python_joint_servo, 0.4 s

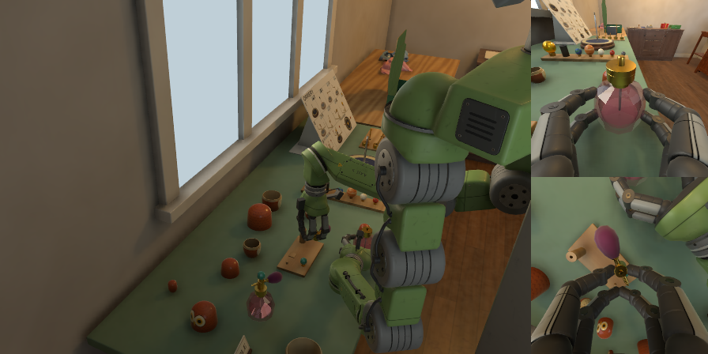R joints -30 3 52 46 136 125 -3, 493 43 931, 1 1 -100, -98 19 -1, 11, tips 19 -11 146, 18 16 146, -18 4 146, -18 -5 146. L joints -27 -8 -4 85 96 -36 3, 428 -124 856, 48 -83 -29, -86 -50 -1, 60, tips 19 38 146, 18 -38 146, -18 -38 146, -18 39 146. Torso joints 809. Base. Camera -319 790 1766, 70 -50 -51, -57 -82 2
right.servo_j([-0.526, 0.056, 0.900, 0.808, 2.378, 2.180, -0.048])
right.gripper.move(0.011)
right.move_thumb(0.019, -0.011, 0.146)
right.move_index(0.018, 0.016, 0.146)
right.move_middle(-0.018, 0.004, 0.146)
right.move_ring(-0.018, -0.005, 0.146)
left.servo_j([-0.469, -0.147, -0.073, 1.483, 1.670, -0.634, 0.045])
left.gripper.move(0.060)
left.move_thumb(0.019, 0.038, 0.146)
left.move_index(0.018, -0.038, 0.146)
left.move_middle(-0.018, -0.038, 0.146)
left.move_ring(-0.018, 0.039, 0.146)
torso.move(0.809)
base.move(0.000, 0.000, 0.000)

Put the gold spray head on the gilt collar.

right.servo_j([-0.377, -0.242, 1.128, 1.000, 2.229, 2.406, 0.026])
right.gripper.move(0.000)
right.move_thumb(0.019, 0.008, 0.134)
right.move_index(0.018, -0.014, 0.129)
right.move_middle(-0.018, -0.027, 0.125)
right.move_ring(-0.018, 0.025, 0.126)
left.servo_j([-0.469, -0.144, -0.079, 1.474, 1.685, -0.634, 0.027])
left.gripper.move(0.045)
left.move_thumb(0.018, 0.010, 0.138)
left.move_index(0.024, 0.003, 0.131)
left.move_middle(-0.011, 0.004, 0.133)
left.move_ring(-0.012, -0.003, 0.133)
